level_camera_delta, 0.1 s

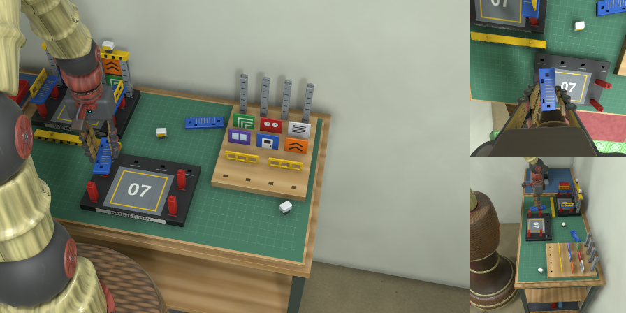R -292 953 824, 1 100 0, 100 -1 -4, 35. Base. Camera 1094, 0 76 65, 100 -1 0

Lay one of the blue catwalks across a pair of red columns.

R480503485500515501489 B500500500
